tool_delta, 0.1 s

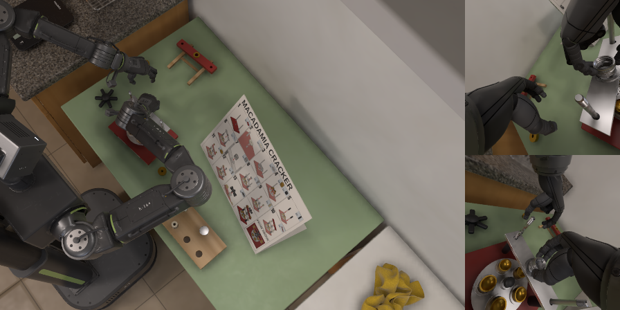R -218 1428 640, 0 100 0, 32 0 95, 19, tips 13 22 104, 20 54 105, 5 54 105, -8 35 48, -18 34 43. L -240 1435 757, 0 100 0, -97 0 -24, 48, tips 12 -9 105, 20 -70 106, 5 -69 105, -8 -33 55, -18 -33 50. Base. Camera 1550, 4 94 33, 100 -4 0

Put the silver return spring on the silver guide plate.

R500500506500500500485t502517495i499491497m500492497r500500500l500500500 L500500500500500500501t500500500i500500500m500500500r500500500l500500499 B500500500
